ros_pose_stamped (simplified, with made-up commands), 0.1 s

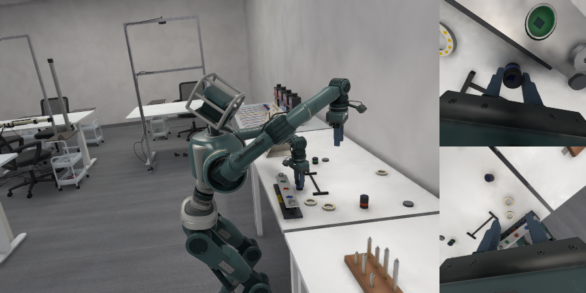R 499 -245 328, 1 1 -100, -57 -82 -1, 49. L 414 12 36, -1 0 -100, -26 97 0, 34. Base. Camera 13 -1384 747, 2 95 -32, 99 -6 -11
right_pose: {position: {x: 0.4993, y: -0.2450, z: 0.3283}, orientation: {x: -0.954, y: 0.299, z: -0.002, w: 0.005}}
right_gripper: {position: 0.0486}
left_pose: {position: {x: 0.4143, y: 0.0119, z: 0.0361}, orientation: {x: 0.130, y: -0.992, z: -0.002, w: 0.003}}
left_gripper: {position: 0.0340}
base: {forward: 0.0000, left: 0.0000, turn_left: 0.000}

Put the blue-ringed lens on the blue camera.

left_pose: {position: {x: 0.4143, y: 0.0118, z: 0.0360}, orientation: {x: 0.130, y: -0.992, z: -0.001, w: 0.002}}
left_gripper: {position: 0.0000}
base: {forward: -0.0001, left: -0.0001, turn_left: 0.000}
